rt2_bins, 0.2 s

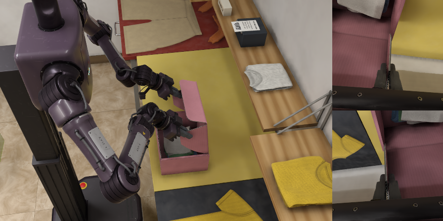R 477 -123 253, 73 -5 -68, 8 100 1, 5. L 479 98 253, 73 4 -68, -6 100 -1, 5. Base. Camera 272 -982 1397, 9 65 -75, 99 -14 -1

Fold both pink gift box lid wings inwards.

0 128 134 128 130 123 110 238 128 123 128 128 123 145 238 128 128 128
